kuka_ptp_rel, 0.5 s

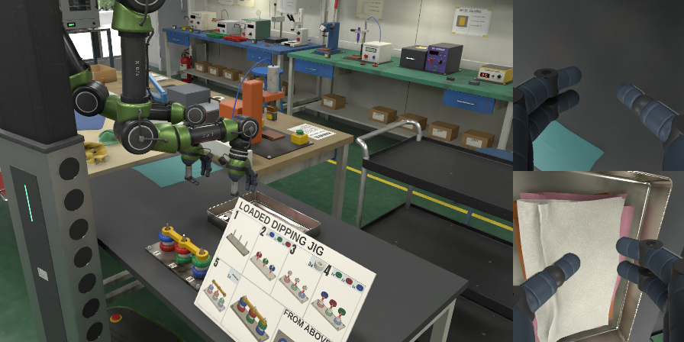R joints 26 -12 102 -8 -107 -26, 369 -354 107, 36 0 -93, 93 -1 36, 31, tips 0 -25 146, 12 24 147, -12 24 146. L joints -53 13 74 15 -99 54, 372 -153 107, 36 0 -93, -93 1 -36, 31, tips 0 25 145, 12 -23 146, -12 -24 146. Torso joints 791. Base. Camera -790 -1165 814, 76 51 -41, 56 -83 2

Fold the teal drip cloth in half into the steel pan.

R: PTP_REL {A1 -2.84, A2 0.66, A3 -0.57, A4 0.73, A5 -0.66, A6 3.97}
R: GRIP(64.3)
R: SET_thumb({thumb_x 0.0, thumb_y -17.7, thumb_z -0.3})
R: SET_index({index_x 0.0, index_y 18.8, index_z -0.1})
R: SET_middle({middle_x 0.0, middle_y 17.9, middle_z 0.2})
L: PTP_REL {A1 2.20, A2 -0.66, A3 0.94, A4 -0.82, A5 -1.07, A6 -3.39}
L: GRIP(65.3)
L: SET_thumb({thumb_x 0.0, thumb_y 18.1, thumb_z 0.2})
L: SET_index({index_x 0.0, index_y -19.0, index_z 0.0})
L: SET_middle({middle_x 0.0, middle_y -18.2, middle_z 0.0})
SET_base({forward 0.0, left -0.4, turn_left -0.03})
